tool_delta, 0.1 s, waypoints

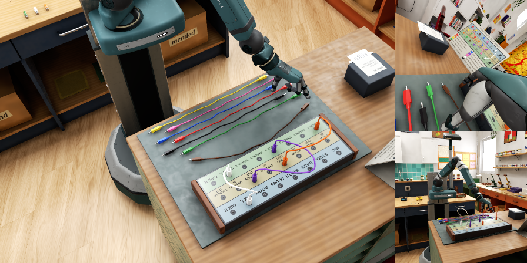R 229 1058 897, 11 99 -5, 90 -12 -43, 70, tips 16 -11 123, 16 106 124, 6 43 74. Base. Camera 1147, -6 81 58, 100 7 0

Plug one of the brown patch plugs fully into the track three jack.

R498506505501504504488t499514501i499489502m500500500 B500500500
